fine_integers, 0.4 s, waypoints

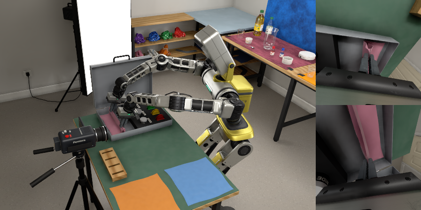R 662 -190 58, 32 -8 -94, 92 27 29, 3. L 609 -17 58, 31 -8 -95, 92 28 28, 5. Base. Camera 681 1432 1130, -16 -83 -54, -98 17 3
66160,-18978,5783,17215,22432,1911,284,60944,-1725,5808,17152,22505,1787,462,0,0,0

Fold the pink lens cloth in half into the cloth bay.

63525,-19533,3783,17485,23008,700,0,58223,-2772,3808,17477,23123,691,661,-3,3,-2
